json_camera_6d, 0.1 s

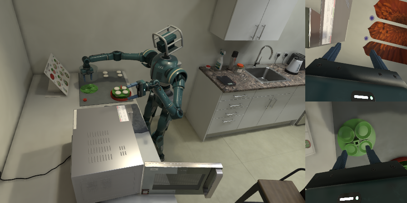R -639 -217 1942, -10 80 60, 78 -31 54, 56. L -159 -60 1323, -83 32 -45, 3 -79 -62, 88. Base. Camera 2056, 11 -80 -59
{"right": {"position": [-0.639, -0.217, 1.942], "rotation": [-0.616, -0.520, 0.592, 0.781, -0.307, 0.543], "gripper": 0.056}, "left": {"position": [-0.159, -0.060, 1.323], "rotation": [0.550, 0.527, -0.648, 0.027, -0.786, -0.618], "gripper": 0.088}, "base": [0.000, 0.000, 0.000]}

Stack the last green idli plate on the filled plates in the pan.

{"right": {"position": [-0.642, -0.189, 1.962], "rotation": [-0.608, -0.527, 0.593, 0.787, -0.300, 0.540], "gripper": 0.044}, "left": {"position": [-0.159, -0.060, 1.323], "rotation": [0.550, 0.528, -0.647, 0.026, -0.786, -0.618], "gripper": 0.088}, "base": [0.000, 0.000, 0.000]}
